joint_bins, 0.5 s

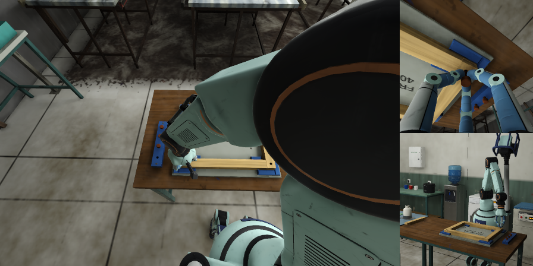R joints -55 21 126 -15 24 -34, 221 336 66, 5 7 -100, -21 98 6, 6, tips 0 -12 145, 9 5 145, -10 5 145. Torso joints 286. Base. Camera 36 224 669, 47 11 -88, 22 -98 0

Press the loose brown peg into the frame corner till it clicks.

128 131 128 126 125 130 0 128 128 128 128 128 128 128 128 128 128 128 128 128
